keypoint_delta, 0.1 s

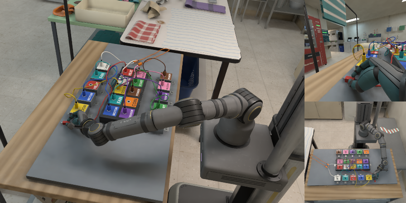R -270 745 740, -77 61 17, 6 -20 98, 1, tips 13 29 103, 14 49 103, 5 37 61. Base. Camera 780, 6 63 77, 100 -9 0

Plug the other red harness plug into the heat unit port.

R498504500500503486501498513t499491502i499510503m500500501 B500500500
